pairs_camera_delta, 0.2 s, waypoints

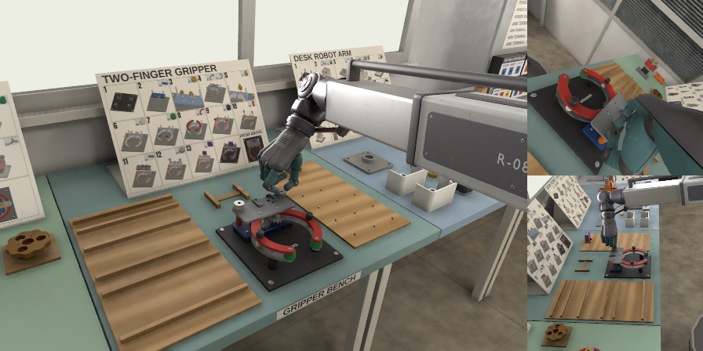R 38 39 860, -4 88 48, -73 30 -61, 0, tips 18 32 104, 18 62 105, 7 33 80, -8 30 72, -17 30 63. Base. Camera 510, 5 -88 -48

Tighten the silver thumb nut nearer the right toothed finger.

position x=+2 y=+1 z=-1 rotation rx=-2.4 ry=+44.4 rz=+24.3 thumb thumb_x=+1 thumb_y=+10 thumb_z=-5 index index_x=+2 index_y=-11 index_z=-6 middle middle_x=+0 middle_y=-2 middle_z=-7 ring ring_x=+0 ring_y=-2 ring_z=-6 little little_x=+0 little_y=+1 little_z=-4 | base forward=+0 left=+0 turn_left=+0.0
